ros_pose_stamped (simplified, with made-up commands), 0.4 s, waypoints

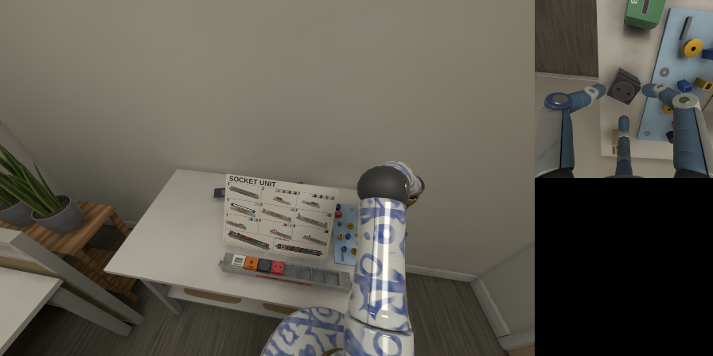R 567 -208 75, -1 0 -100, 42 91 -1, 60, tips 0 -38 146, 33 19 147, -33 19 147. Base. Camera 22 165 812, 72 12 -69, 16 -99 0
pose: {position: {x: 0.5667, y: -0.2080, z: 0.0750}, orientation: {x: -0.214, y: -0.977, z: 0.002, w: 0.005}}
gripper: {position: 0.0599}
thumb: {thumb_x: 0.0000, thumb_y: -0.0379, thumb_z: 0.1462}
index: {index_x: 0.0329, index_y: 0.0191, index_z: 0.1466}
middle: {middle_x: -0.0328, middle_y: 0.0191, middle_z: 0.1467}
base: {forward: 0.0000, left: 0.0000, turn_left: 0.000}

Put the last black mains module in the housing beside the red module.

pose: {position: {x: 0.5631, y: -0.2085, z: 0.0607}, orientation: {x: -0.214, y: -0.977, z: -0.001, w: -0.004}}
gripper: {position: 0.0508}
thumb: {thumb_x: 0.0000, thumb_y: -0.0339, thumb_z: 0.1462}
index: {index_x: 0.0289, index_y: 0.0161, index_z: 0.1466}
middle: {middle_x: -0.0288, middle_y: 0.0161, middle_z: 0.1467}
base: {forward: -0.0002, left: 0.0000, turn_left: 0.000}
